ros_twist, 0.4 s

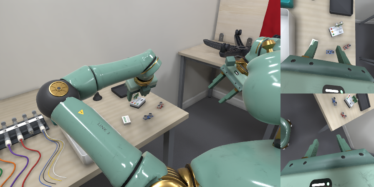R 557 -3 149, 22 51 -83, 84 34 43, 60. L 615 301 118, 48 20 -85, 44 -90 4, 60. Camera -53 278 514, 87 1 -50, -1 -100 -4

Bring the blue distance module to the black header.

right_twist: {linear: {x: 0.019, y: 0.101, z: -0.013}, angular: {x: 0.17, y: 0.34, z: -0.57}}
right_gripper: {position: 0.060}
left_twist: {linear: {x: 0.013, y: -0.081, z: -0.110}, angular: {x: -0.06, y: 0.32, z: 0.34}}
left_gripper: {position: 0.060}
